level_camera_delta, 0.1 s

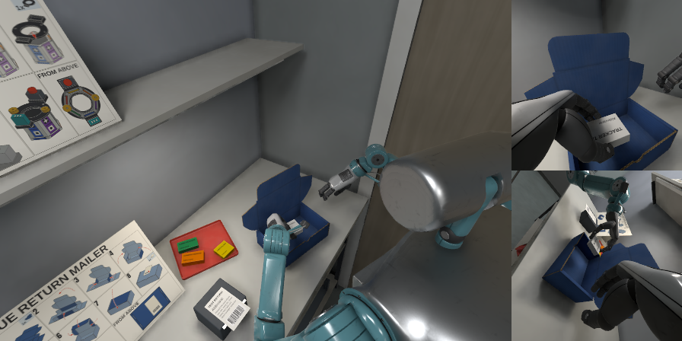R 239 732 770, -20 93 31, -92 -8 -37, 36, tips 15 22 124, 21 73 126, 5 72 125. L 64 757 634, 47 81 35, 53 5 -85, 48, tips 15 -15 124, 21 -77 125, 4 -78 125. Base. Camera 881, -4 61 79, 100 6 0

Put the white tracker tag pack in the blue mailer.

R500500500500500500501t500500500i500500500m500500500 L533505543500502501485t501489499i499507499m500504499 B500500500
